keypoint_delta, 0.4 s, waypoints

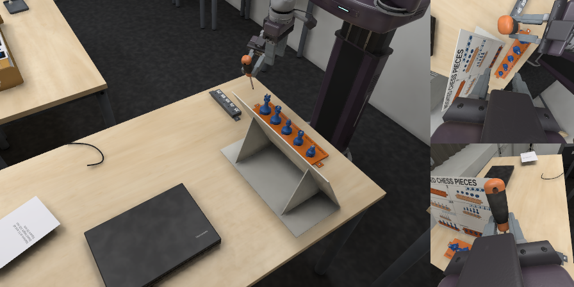R 123 691 959, -49 46 -74, -84 0 55, 28. L 187 580 883, 0 100 1, 62 -1 78, 50. Base. Camera 942, 0 75 67, 100 0 0

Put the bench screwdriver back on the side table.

R488467481513576568558576539 L547507454502500500502501500 B500500500
